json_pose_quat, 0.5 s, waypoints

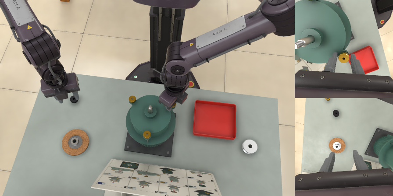R 470 -284 282, 0 0 -100, -39 92 0, 47. L 413 80 231, 0 0 -100, -87 50 0, 34. Base. Camera 842 75 1178, -42 -8 -90, -16 99 -2
{"right": {"position": [0.470, -0.284, 0.282], "rotation": [0.000, -0.197, 0.980, 0.002], "gripper": 0.047}, "left": {"position": [0.413, 0.080, 0.231], "rotation": [0.003, -0.500, 0.866, 0.000], "gripper": 0.034}, "base": [0.000, 0.000, 0.000]}

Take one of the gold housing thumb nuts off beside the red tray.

{"right": {"position": [0.470, -0.285, 0.281]}, "left": {"position": [0.412, 0.080, 0.231], "rotation": [0.001, -0.256, 0.967, 0.000], "gripper": 0.014}}
